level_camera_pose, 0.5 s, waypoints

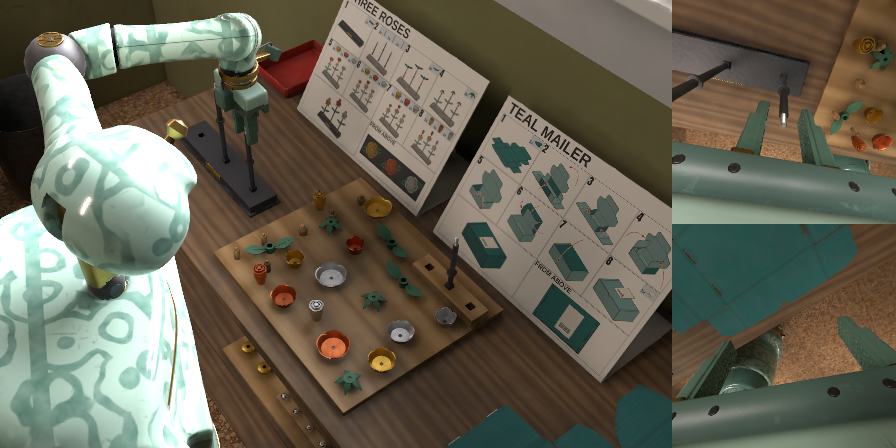R 283 901 300, 0 100 0, 30 0 -95, 110. L -173 952 1129, 0 100 1, 58 0 -81, 32. Base. Camera 1127, 0 73 68, 100 1 0
R571725325500600500530500405110 L457738532500600501558500419032 B500500500

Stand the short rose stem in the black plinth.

L464723527500600501558500418032 B500499500
